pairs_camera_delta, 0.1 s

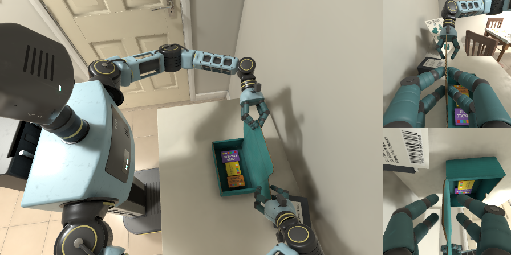R 260 229 652, 0 -20 98, -100 6 1, 28, tips 18 -21 131, 19 23 131, -19 24 132, -19 -23 131. L 234 -10 680, 12 98 -18, -99 12 0, 0, tips 18 5 130, 19 -8 130, -19 -7 131, -19 6 131. Base. Camera 1659, -6 -48 -88

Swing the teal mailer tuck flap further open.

R: position x=+0 y=+0 z=+0 grip=-9 thumb thumb_x=+0 thumb_y=+5 thumb_z=+0 index index_x=+0 index_y=-5 index_z=+0 middle middle_x=+0 middle_y=-6 middle_z=+0 ring ring_x=+0 ring_y=+6 ring_z=+0 | L: position x=+0 y=+0 z=+0 thumb thumb_x=+0 thumb_y=-21 thumb_z=-13 index index_x=+0 index_y=+31 index_z=-20 middle middle_x=+0 middle_y=+33 middle_z=-23 ring ring_x=+0 ring_y=-31 ring_z=-22 | base forward=+0 left=+0 turn_left=+0.0
